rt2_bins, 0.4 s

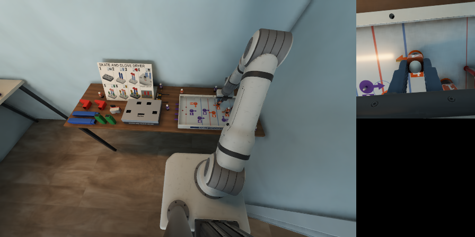R 617 -146 878, 22 -1 -98, 0 -100 1, 23. Base. Head 3 58. Camera -7 153 1584, 53 2 -85, 5 -100 0

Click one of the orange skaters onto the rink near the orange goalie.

0 128 128 121 128 128 130 254 128 128 128 128 128
